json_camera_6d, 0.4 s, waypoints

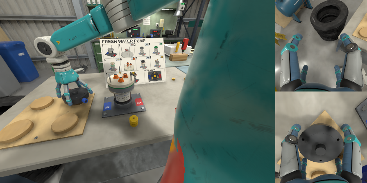R -310 11 458, 1 82 57, 21 56 -80, 126, tips 0 -72 123, 72 0 123, 0 72 123, -72 0 123. L -483 122 -105, -63 39 67, 15 -79 60, 122, tips 0 68 123, 68 0 123, 0 -67 124, -68 0 123. Base. Head -58 35. Camera 324, 0 -82 -57
{"right": {"position": [-0.310, 0.011, 0.458], "rotation": [0.978, -0.126, 0.166, 0.208, 0.561, -0.801], "gripper": 0.126, "thumb": [0.000, -0.072, 0.123], "index": [0.072, 0.000, 0.123], "middle": [0.000, 0.072, 0.123], "ring": [-0.072, 0.000, 0.123]}, "left": {"position": [-0.483, 0.122, -0.105], "rotation": [-0.764, -0.477, -0.434, 0.152, -0.787, 0.597], "gripper": 0.122, "thumb": [0.000, 0.068, 0.123], "index": [0.068, 0.000, 0.123], "middle": [0.000, -0.067, 0.124], "ring": [-0.068, 0.000, 0.123]}, "base": [0.000, 0.000, 0.000], "head": [-1.013, 0.609]}

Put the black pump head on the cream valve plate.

{"right": {"position": [-0.310, 0.016, 0.462], "rotation": [0.980, -0.120, 0.158, 0.198, 0.562, -0.803], "gripper": 0.126, "thumb": [0.000, -0.072, 0.123], "index": [0.072, 0.000, 0.123], "middle": [0.000, 0.072, 0.123], "ring": [-0.072, 0.000, 0.123]}, "left": {"position": [-0.483, 0.122, -0.105], "rotation": [-0.764, -0.477, -0.434, 0.152, -0.787, 0.597], "gripper": 0.123, "thumb": [0.000, 0.068, 0.124], "index": [0.068, 0.000, 0.123], "middle": [0.000, -0.067, 0.124], "ring": [-0.067, 0.000, 0.124]}, "base": [0.000, 0.000, 0.000], "head": [-1.011, 0.610]}
